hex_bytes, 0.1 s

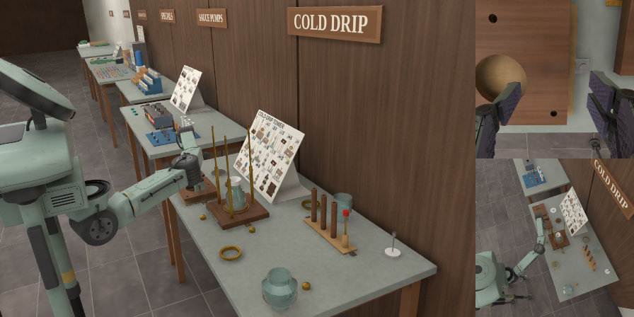R -240 773 1623, 8 100 2, 39 -1 -92, 73. Base. Camera 854, -3 38 93, 100 7 0

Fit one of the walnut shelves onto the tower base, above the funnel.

8017EE80E800800800607800800800
